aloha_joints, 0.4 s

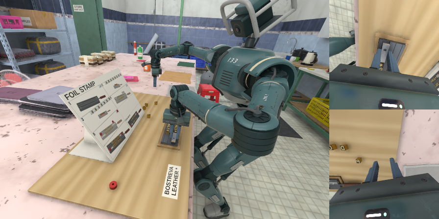R joints 102 62 -105 103 -86 85 40, 452 -321 119, 0 0 -100, 0 -100 0, 32. L joints 80 53 -90 123 -100 86 146, 369 189 58, 1 0 -100, 97 -26 1, 18. Torso joints 300. Base. Camera 478 714 480, -9 -87 -48, -100 7 6
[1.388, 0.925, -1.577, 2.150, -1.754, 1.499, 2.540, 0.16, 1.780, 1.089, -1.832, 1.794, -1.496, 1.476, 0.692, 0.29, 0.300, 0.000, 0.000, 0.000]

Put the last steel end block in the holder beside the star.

[1.366, 0.923, -1.589, 2.144, -1.781, 1.480, 2.540, 0.09, 1.780, 1.089, -1.833, 1.794, -1.496, 1.476, 0.692, 0.29, 0.300, 0.000, 0.000, 0.000]
